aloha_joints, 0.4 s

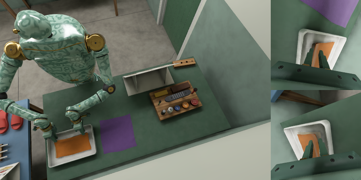R joints 68 38 -93 95 54 -66 -6, 553 -174 842, 52 7 -85, -84 -12 -52, 20. L joints 51 10 -70 85 46 -102 16, 530 28 846, 52 7 -85, 84 12 53, 20. Torso joints 361. Base. Camera 735 393 2000, -39 5 -92, 14 99 0
[0.883, 0.172, -1.230, 1.483, 0.797, -1.774, 0.275, 0.18, 1.188, 0.667, -1.617, 1.652, 0.938, -1.155, -0.108, 0.18, 0.361, 0.000, 0.000, 0.000]

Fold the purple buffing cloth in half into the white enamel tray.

[0.883, 0.176, -1.171, 1.605, 0.885, -1.952, 0.333, 0.27, 1.238, 0.721, -1.597, 1.778, 1.012, -1.258, -0.067, 0.26, 0.361, 0.000, 0.000, 0.000]
